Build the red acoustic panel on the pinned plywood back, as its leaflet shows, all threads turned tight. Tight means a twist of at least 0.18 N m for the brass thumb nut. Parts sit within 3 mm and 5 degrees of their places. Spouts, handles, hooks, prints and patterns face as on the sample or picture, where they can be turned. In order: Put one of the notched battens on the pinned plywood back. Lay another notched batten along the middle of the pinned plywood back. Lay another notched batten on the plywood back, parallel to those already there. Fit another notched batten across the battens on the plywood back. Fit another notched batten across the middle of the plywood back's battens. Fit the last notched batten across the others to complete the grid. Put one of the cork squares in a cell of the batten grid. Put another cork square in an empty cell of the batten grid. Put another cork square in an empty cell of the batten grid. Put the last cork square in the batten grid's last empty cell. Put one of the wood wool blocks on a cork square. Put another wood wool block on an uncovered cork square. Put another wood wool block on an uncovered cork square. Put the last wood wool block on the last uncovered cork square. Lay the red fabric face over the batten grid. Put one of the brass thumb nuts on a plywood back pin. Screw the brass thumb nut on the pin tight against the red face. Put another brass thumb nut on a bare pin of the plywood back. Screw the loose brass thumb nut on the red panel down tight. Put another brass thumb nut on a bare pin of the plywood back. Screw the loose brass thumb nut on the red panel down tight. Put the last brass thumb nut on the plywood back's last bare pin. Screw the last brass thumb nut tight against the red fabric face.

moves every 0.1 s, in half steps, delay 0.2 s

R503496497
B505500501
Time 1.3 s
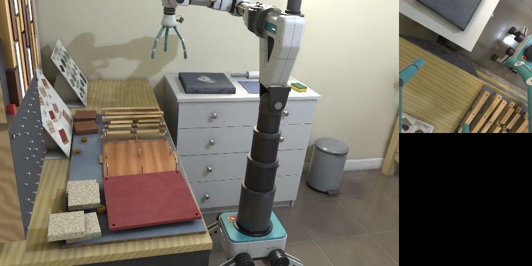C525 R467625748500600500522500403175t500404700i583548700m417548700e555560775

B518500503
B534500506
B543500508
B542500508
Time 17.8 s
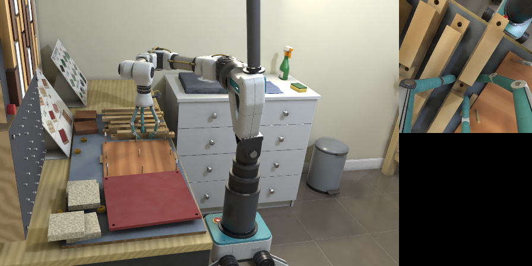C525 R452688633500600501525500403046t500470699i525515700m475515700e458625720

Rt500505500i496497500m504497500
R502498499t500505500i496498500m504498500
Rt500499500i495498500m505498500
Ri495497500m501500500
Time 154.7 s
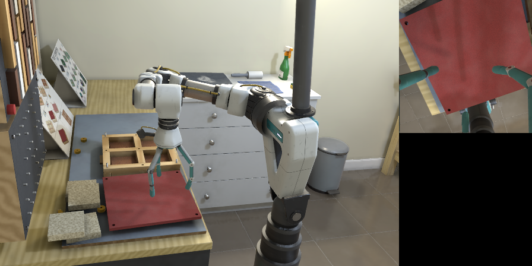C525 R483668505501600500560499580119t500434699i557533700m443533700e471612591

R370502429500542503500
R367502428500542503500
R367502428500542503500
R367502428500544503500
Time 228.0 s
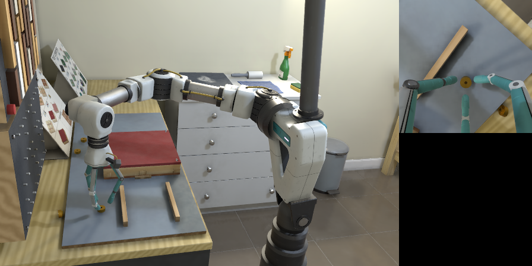C525 R437685499500600500407500463038t500475700i522513700m478513700e474611580

R502522499
hold
hold
Rt500504500i497499500m503499500
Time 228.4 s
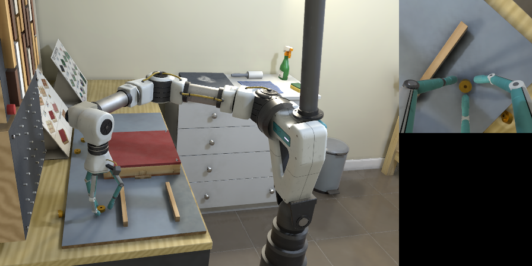C525 R437689499500600500407500463038t500475700i522513700m478513700e474613580

Rt500506500i495497500m505497500
Rt500506500
Rt500506500i495497500m504497500
Rt500506500i495497500m504497500
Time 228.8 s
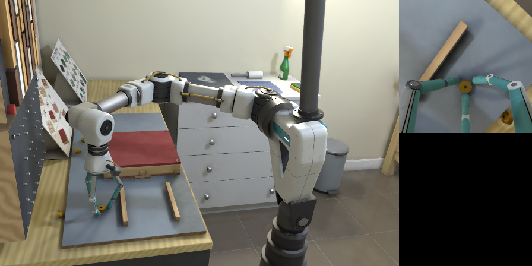C525 R437689499500600500407500463028t500481700i518510700m482510700e474613580

Rt500506500i495497500m504497500
Rt500503499i497498499m503498499
Rt500508497i490494496m510494496
Rt500513495i484490493m517491493
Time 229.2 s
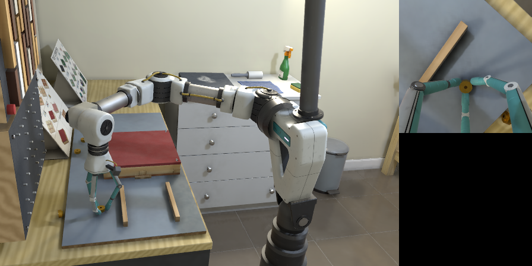C525 R437689499500600500407500463022t500484700i515509700m484509700e474613580

Rt500515494i482489492m518490492
Ri483489493m517489493
hold
Rt500513496
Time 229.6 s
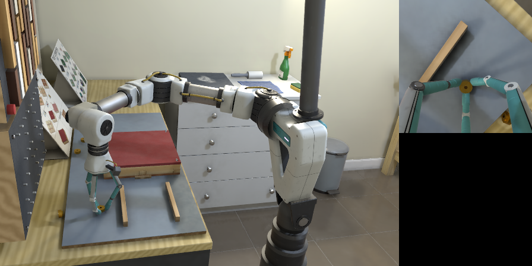C525 R437689499500600500407500463020t500485699i514509699m486509699e474613580

hold
hold
R502478499
R502454499
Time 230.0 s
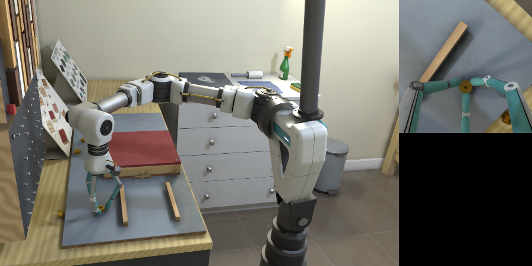C525 R437689499500600500407500463020t500485699i514509699m486509699e474613580

R502416499
R504390499
R511372507
R521368519
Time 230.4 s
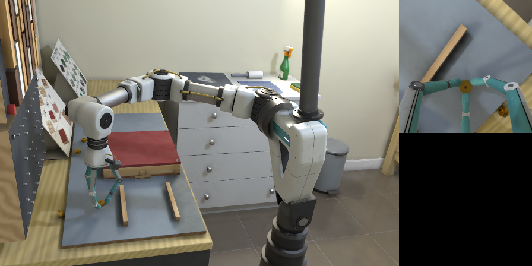C525 R436680499500600500407500463020t500485699i514509699m486509699e474609580

R543394548m516488494
R566430575e527472585
R584464597e537484613
R593482608e543496620
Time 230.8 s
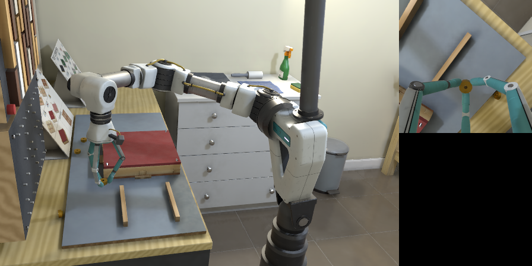C525 R441663505500600500407500463020t500485699i514509699m485509699e477602586

R598492611502498499500
R598496611
R598498611
R596498612
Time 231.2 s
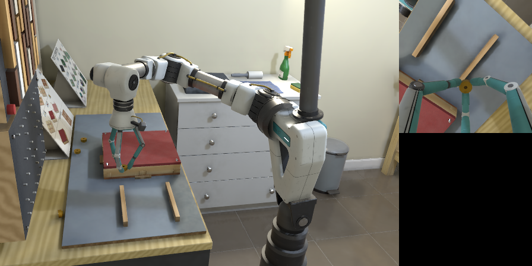C525 R455661522499600500407499462020t500485699i514509699m485509699e484601605

R596498612
R598496611
R598496611500498497500e594520609
R598498611i484488493m516488493
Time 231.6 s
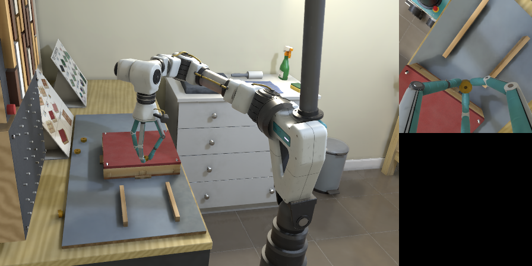C525 R470661539499600500408499462020t500485699i514509699m485509699e495604622

R595498608
R592500603
R576504585
R558508563
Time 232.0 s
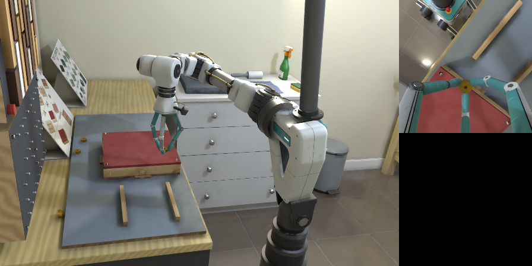C525 R485661556500600500408500461020t500485699i514508699m485508699e511608638

R536508537
R520504517
hold
hold
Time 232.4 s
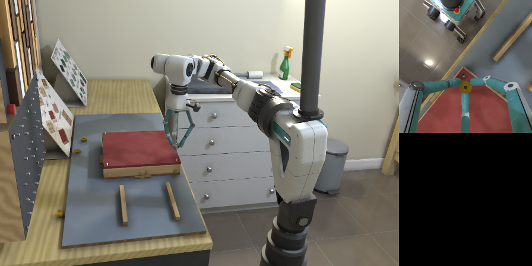C525 R492662564500600500408500461020t500485699i514508699m485508699e521611645

hold
hold
R503516497
R503536497
R503554497
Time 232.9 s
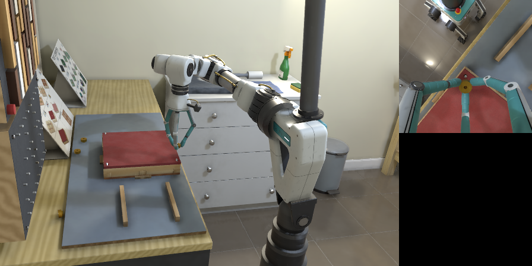C525 R492662565501600500408500461020t500485699i514508699m485508699e521611645

R503558497
R503548497
R503534497
R504520499i485487493
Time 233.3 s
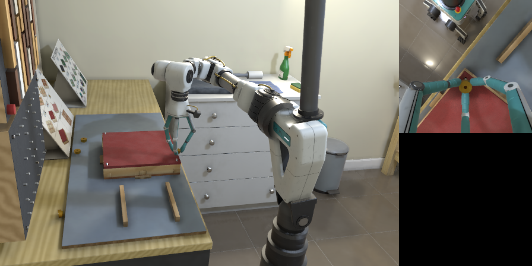C525 R492670564501600500408501461020t500485699i514508699m485508699e522613646

R504512499
R503508497
hold
R503502497
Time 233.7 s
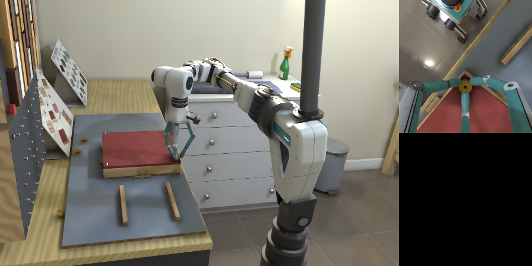C525 R492674564501600500408500461020t500484699i514508699m486508699e523614646

hold
hold
R503500497501544502500
R503500497501590502500
R502500499500628500500e508500504
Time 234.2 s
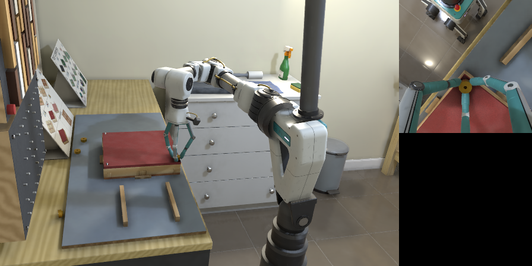C525 R492675564500600500408500462020t500485699i514507699m485508699e523614646

R502500499500646500500i484489493m515487493
R502500499500652500500
R502500499500654500500
R502500499500656500500
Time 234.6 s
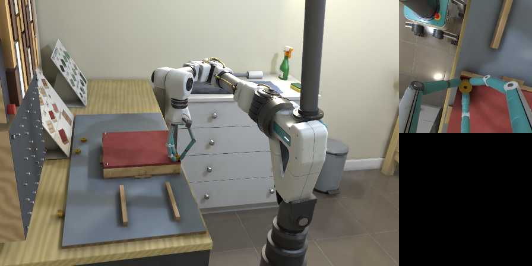C525 R492675564500600500403500523020t500485699i514507699m486509699e523614646

R503500500500656500500e511498507
R502500499501656502500
R503500497501656502500m514486494
R503500497501656502500
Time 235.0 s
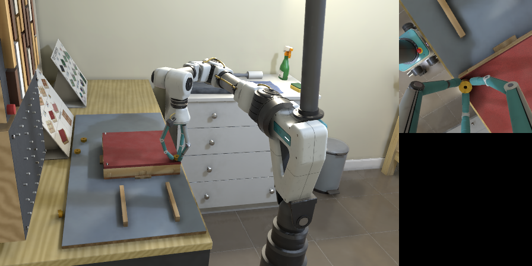C525 R492675564501600500450501587020t500484699i515507699m486508699e523614646

R503500497500656500500
R503500497500656500500
R503500497500656500500
R503500497500656500500e508496506
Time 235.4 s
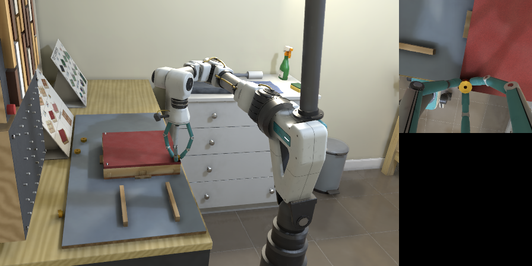C525 R492675564500600500529500596020t500484699i515507699m486508699e523614646

R502498499500656500500
R502498499500656500500i483490494m513486494
R502500499500656500500
R503500497500654500500
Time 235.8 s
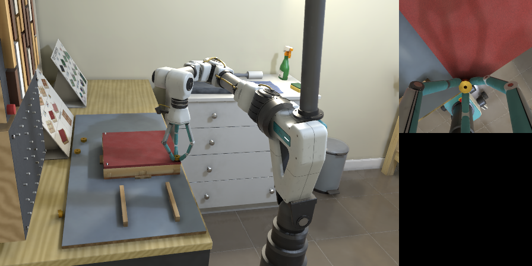C525 R492675565500600499590500545020t500484699i514507699m486508699e524613646

R503498497500654500500
R503498497500654500500
R502498499500654500500
R502500499502654499500e503496503
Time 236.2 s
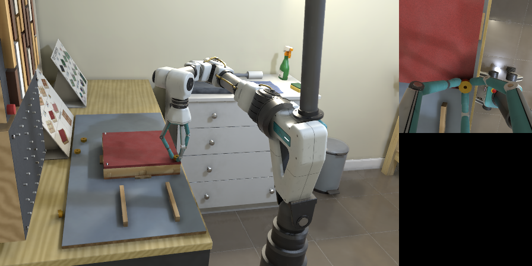C525 R492675565500600499594500465020t500484699i514508699m485508699e524614647

R500500497500654500500
R500498497500656500500
R502498499500648500500t500511496i488492495m511490495
R502500499500610500500t500504499i496497499m504497499
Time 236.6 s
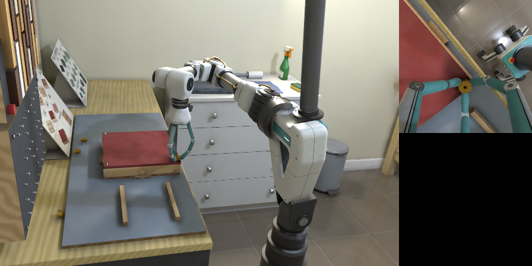C525 R492675564500600500539500408020t500484699i514508699m485507699e523613646

Rt500499500i500501500m499500500
R502498499500528500500t500499500i501501500m499500500
Rt500498500i501501500m498500500
Rt500498500i501501500m498500500
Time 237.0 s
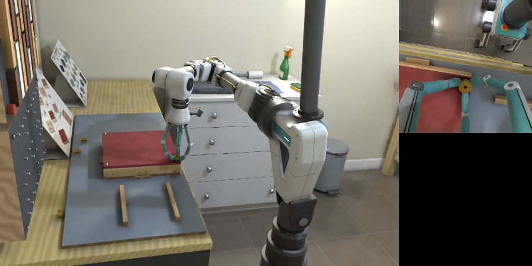C525 R492675564500600500484500401023t500483699i515509699m484509699e523613646

Rt500497500i502501500m497501500
Rt500498500m499501500
R503498497500494500500t500498500i502501500m499501500
R503498497500454500500t500498500i502501500m499502500
R503498497500410500500t500498500i502501500
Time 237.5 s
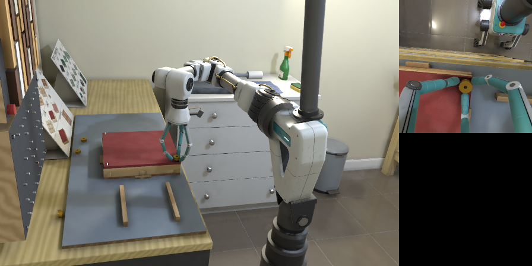C525 R492675564500600500481500402029t500479699i518510700m481510699e523613646

R502498499500374500500
R502498499500356500500e508500506
R502498499500348500500
R502496499500344500500
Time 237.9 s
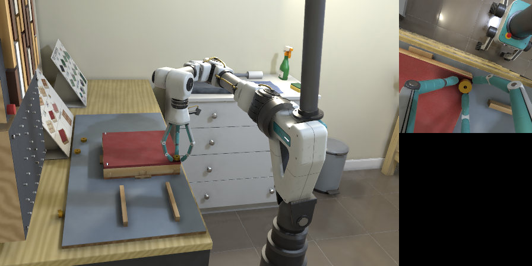C525 R492675564500600500526500403033t500477700i520511700m480511699e523614646

R503496497500344500500
R503498497500344500500
R503498497500344500500
R504498499498344501500
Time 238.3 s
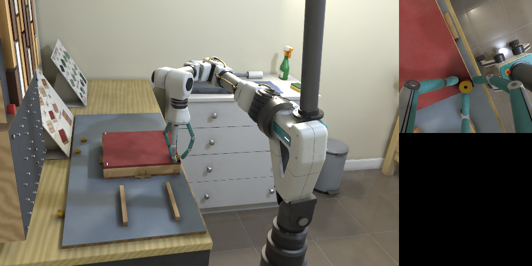C525 R492675564500600500588500453033t500477700i520511700m480511699e523614646

R503498500498344501500e511498507
R503498500498344501500
R502496499500344500500
R503498497500344500500
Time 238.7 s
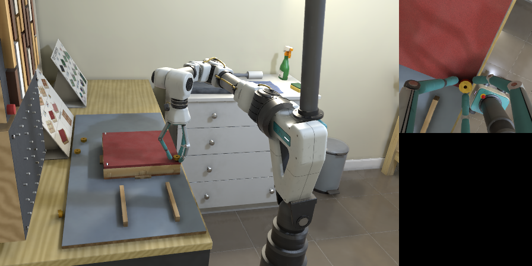C525 R492675565500600500595500533033t500477700i520511700m480511699e524613646

R503498497500344500500
R503498497500344500500
R502498499498344501500
R502498499498344501500
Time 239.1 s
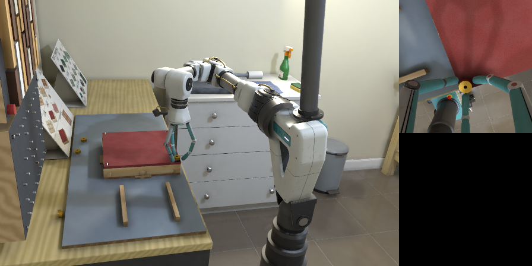C525 R492675565501600500540500592033t500477700i520511700m480511699e523614646

R502498499500344500500e505498503
R503496497500344500500
R503496497500344500500
R503498497500344500500
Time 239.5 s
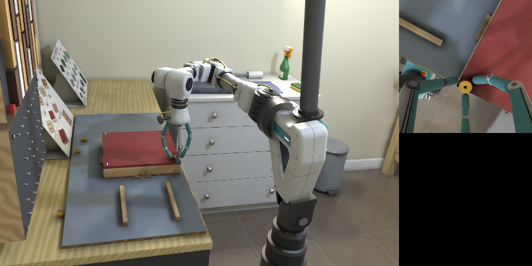C525 R492675565501600500460500592033t500477700i520511700m480511699e523614646

R502498499500344500500
R502498499500344500500
R502498499500344500500
R502498499500344500500e507498505
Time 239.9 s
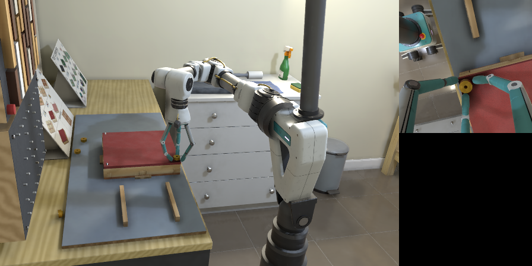C525 R492675565500600500405500532033t500477700i520511700m480511699e523614646

R503498497500344500500
R503496497500352500500
R503496497500390500500
hold
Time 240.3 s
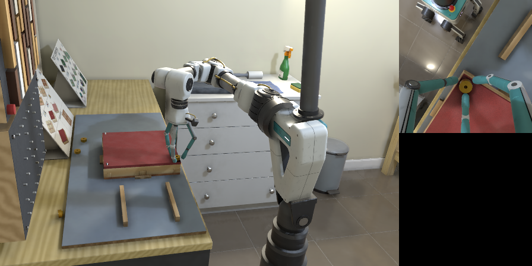C525 R492675565500600500412500453033t500477700i520511700m480511699e523614646

R502498499500472500500
hold
hold
hold
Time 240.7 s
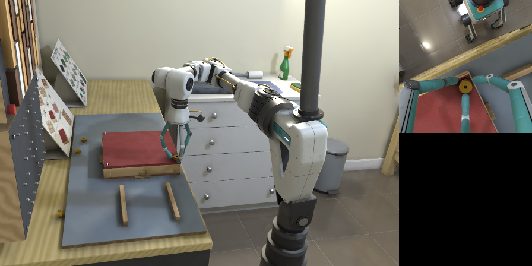C525 R492675565500600500435500424033t500477700i520511700m480511699e523614646

Rt500503500i497499500m502499500
Rt500505500i495498500m504497500
Rt500505500i495497500
Rt500505500i496497500m504498500
Rt500505500i500499500m504498500
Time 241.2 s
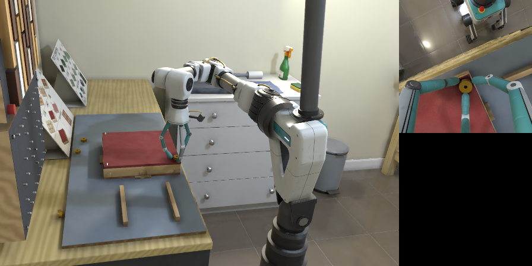C525 R492675565500600500436500423026t500481700i517510700m483510699e523614646

Rt500500499m504498500
Rt500504499i495497498m504498499
Rt500509497i487493496m509495496
R503498497500506500500t500511497i485492495m512493495
R503498497500546500500
R503498497500590500500
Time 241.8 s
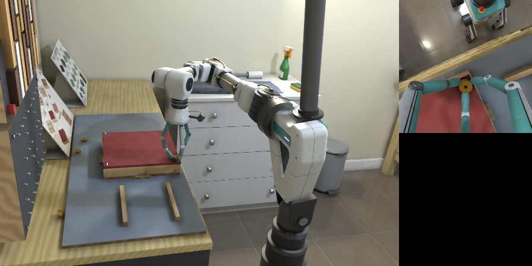C525 R492675565500600500436500423021t500484699i515508700m486508699e523614646

R502498499500626500500
R502498499500644500500
R502498499500652500500e508494506
R502498499501656502500
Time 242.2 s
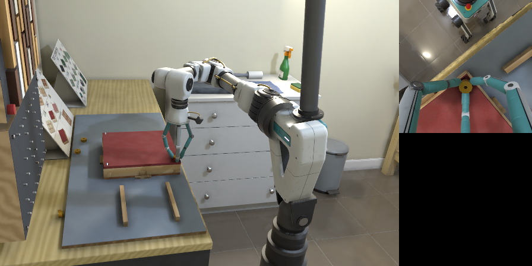C525 R492675565500600500409500458020t500484699i515508700m486508699e523614646

R502496499501656502500
R503498497500656500500i486495496m511492496
R502498499500656500500
R502498499500656500500
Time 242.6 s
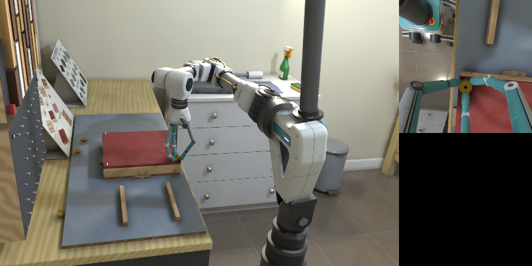C525 R492675564500600500407500538020t500484699i515508700m486508699e523613646

R502498499500656500500
R502498499500656500500
R503498500500656500500
R504498499501656502500e508496506
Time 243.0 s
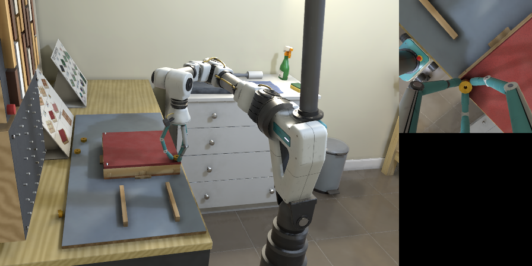C525 R492675564501600500465500594020t500484699i514508700m485508699e523614646

R504498499501656502500
R503498497500656500500
R503498497500656500500
R503498497500656500500
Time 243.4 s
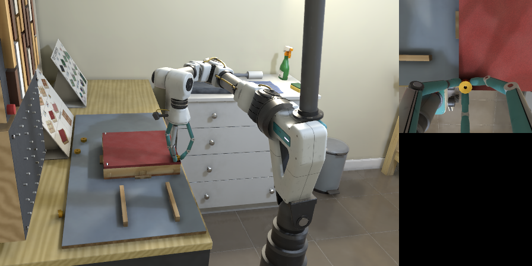C525 R492675564500600500545500589020t500484699i514509700m486508699e524613646

R503498497500656500500
R503498497500656500500
R503498497500656500500
R503498497500656500500t500511496i485493494m514492494e507498505
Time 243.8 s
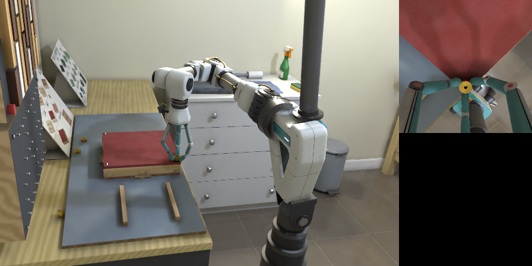C525 R492675564500600500596500528020t500484699i515509700m486508699e524614646

R503498497500656500500t500510497i487494495m512493495
R503498497500656500500
R503498497500656500500
R503498497500656500500
